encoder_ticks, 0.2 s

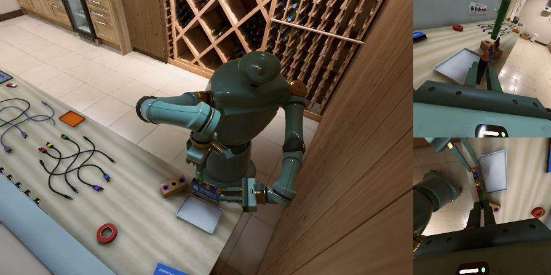R joints 152 49 -99 85 -126 149 106, 543 -317 1053, 1 0 -100, 78 -62 0, 9. L joints 91 -18 -41 42 127 -86 137, 585 -245 916, -31 -92 -25, -95 32 0, 20. Torso joints 117. Camera 954 -421 1658, -65 18 -74, 22 97 4
3775,2608,920,3014,613,3746,3256,9,3082,1840,1583,2525,3495,1074,3611,20,117

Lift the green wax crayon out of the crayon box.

3762,2560,901,2930,620,3715,3168,8,3082,1840,1583,2525,3495,1074,3611,20,117
